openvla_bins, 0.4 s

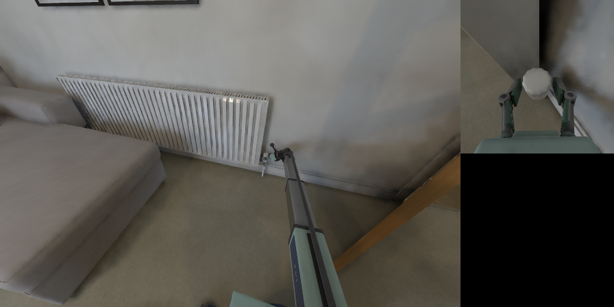R 305 29 1411, -51 12 85, 74 -44 50, 59. Base. Head 17 40. Camera 1177, 0 -76 -65

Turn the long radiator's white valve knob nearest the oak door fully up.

149 128 74 127 147 144 156 128 128 128 128 128
